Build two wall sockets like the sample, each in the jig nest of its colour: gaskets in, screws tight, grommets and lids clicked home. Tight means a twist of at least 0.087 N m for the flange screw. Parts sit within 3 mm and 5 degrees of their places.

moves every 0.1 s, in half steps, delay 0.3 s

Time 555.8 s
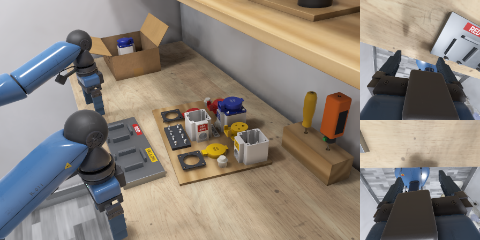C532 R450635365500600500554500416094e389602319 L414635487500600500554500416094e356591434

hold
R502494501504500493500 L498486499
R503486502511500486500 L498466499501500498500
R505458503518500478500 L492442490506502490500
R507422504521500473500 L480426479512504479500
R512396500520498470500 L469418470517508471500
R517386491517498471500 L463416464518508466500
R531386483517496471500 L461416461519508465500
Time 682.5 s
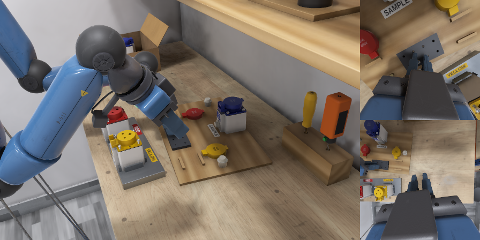C532 R491591382546585527551500414015e405595362 L482645460528595488461500408009e385591463

L500492500
L500480500
L497468501
L491458499
L469454498
L438452498
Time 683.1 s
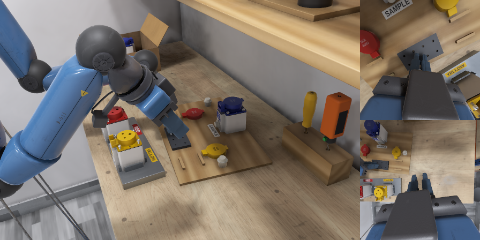C532 R491591382546585527551500414015e405595362 L482643460528595488461500408008e385591463

L415452499
L404454497
L403456496
L410458496
L429468498501500503500
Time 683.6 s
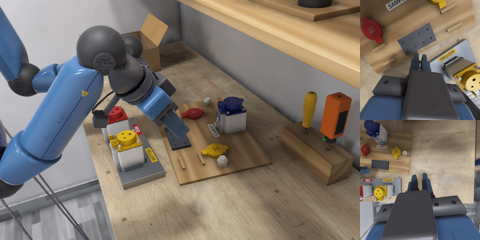C532 R491591382546585527551500414015e405595362 L470631460528595488462500408008e375594462

L453484498
L475496499
hold
hold
hold
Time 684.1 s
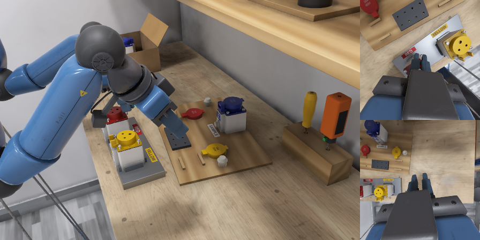C532 R490591382546585527551500414015e405595362 L448622459528595489462500408008e358595461

L498500499
hold
L497504501
L496508502
L496510502
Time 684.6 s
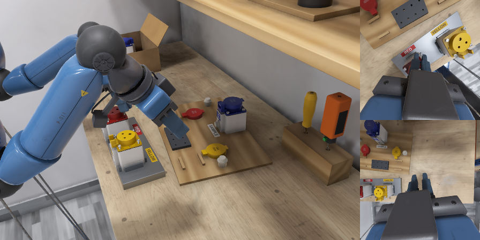C532 R491591382546585527551500414015e405595362 L447622459527595488462500408008e357595461

L500508500
L503506499
L503504499
L503504499
L500506500
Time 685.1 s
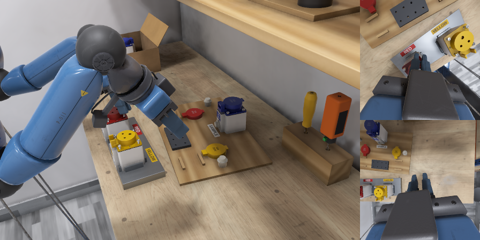C532 R490591382546585527551500414015e405595362 L447624459527596488461500408008e356595461

L500508500
L499510502
L499510502
hold
L500502500500500500497
